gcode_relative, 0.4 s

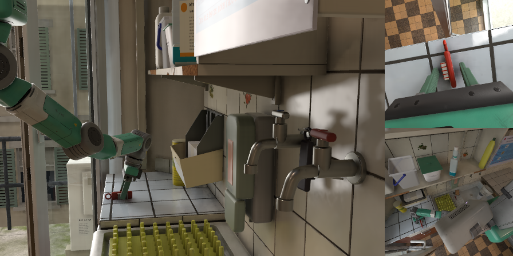R 468 -323 23, -2 32 -95, 100 5 0, 50. Base. Camera -1055 -336 493, 98 -17 -14, -17 -99 0

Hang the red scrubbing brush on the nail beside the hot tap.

G91 G1 X0.8 Y-0.9 Z-2.6 A3.3 B0.1 C0.0 S49.9
